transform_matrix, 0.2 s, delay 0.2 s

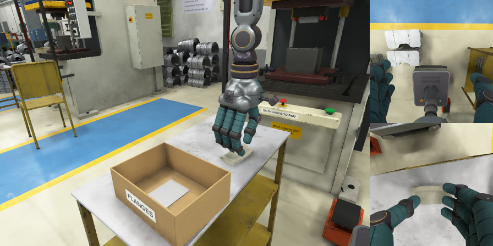R 142 -668 784, 0 0 -100, 99 -17 0, 56, tips 0 -44 232, 37 41 235, 0 41 235, -37 39 234. L 653 -5 1032, 0 0 -100, 0 -100 0, 202, tips 0 120 232, 37 -117 234, 0 -117 234, -37 -117 234. Camera 813 -346 1169, -70 -60 -39, -64 77 -4
right matrix: 0.165 0.986 -0.001 0.142 0.986 -0.165 0.004 -0.668 0.004 -0.002 -1.000 0.784; gripper: 0.056; thumb: 0.000 -0.044 0.232; index: 0.037 0.041 0.235; middle: 0.000 0.041 0.235; ring: -0.037 0.039 0.234
left matrix: 1.000 0.000 -0.002 0.653 0.000 -1.000 0.001 -0.005 -0.002 -0.001 -1.000 1.032; gripper: 0.202; thumb: 0.000 0.120 0.232; index: 0.037 -0.117 0.234; middle: 0.000 -0.117 0.234; ring: -0.037 -0.117 0.234

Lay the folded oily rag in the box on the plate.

right matrix: 0.157 0.988 0.005 0.138 0.988 -0.157 0.001 -0.668 0.002 0.005 -1.000 0.752; gripper: 0.058; thumb: 0.000 -0.045 0.232; index: 0.037 0.042 0.235; ring: -0.037 0.042 0.235
left matrix: 1.000 0.000 -0.001 0.653 0.000 -1.000 0.001 -0.005 -0.001 -0.001 -1.000 1.032
